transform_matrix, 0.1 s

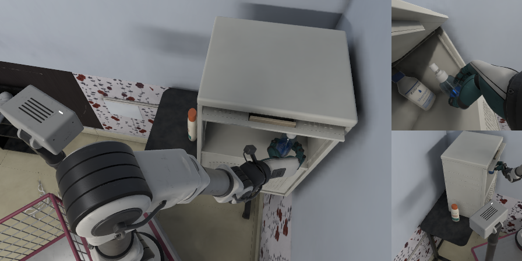R 807 -105 1094, 73 55 -41, 60 -80 0, 37, tips 16 20 124, 23 72 125, 6 72 125, -10 43 56. Camera 381 -267 1813, 28 42 -86, 83 -56 0
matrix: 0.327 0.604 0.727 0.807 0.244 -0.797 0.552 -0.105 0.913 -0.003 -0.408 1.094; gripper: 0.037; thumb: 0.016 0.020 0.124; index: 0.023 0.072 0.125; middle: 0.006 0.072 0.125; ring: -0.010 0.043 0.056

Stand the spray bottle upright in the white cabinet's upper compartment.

matrix: 0.283 0.727 0.625 0.807 0.294 -0.686 0.665 -0.083 0.913 -0.005 -0.408 1.096; gripper: 0.022; thumb: 0.019 0.048 0.116; index: 0.022 0.058 0.122; middle: 0.006 0.059 0.121
